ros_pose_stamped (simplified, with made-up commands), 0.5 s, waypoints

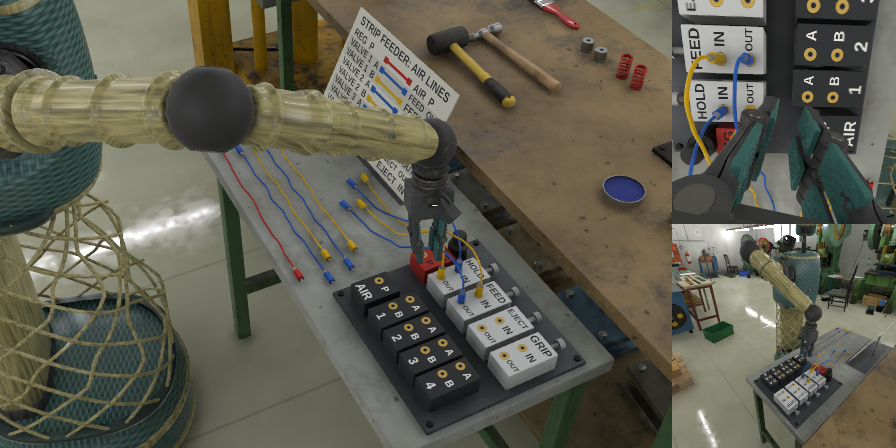R 792 -382 905, 1 -10 -99, -100 -4 -1, 22. Base. Camera 431 -1490 2052, 12 72 -69, 99 -16 0
pose: {position: {x: 0.7916, y: -0.3822, z: 0.9046}, orientation: {x: 0.719, y: -0.693, z: 0.039, w: 0.031}}
gripper: {position: 0.0219}
base: {forward: 0.0000, left: 0.0000, turn_left: 0.000}

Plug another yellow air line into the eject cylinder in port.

pose: {position: {x: 0.7069, y: -0.2674, z: 0.8881}, orientation: {x: 0.734, y: -0.595, z: 0.249, w: 0.212}}
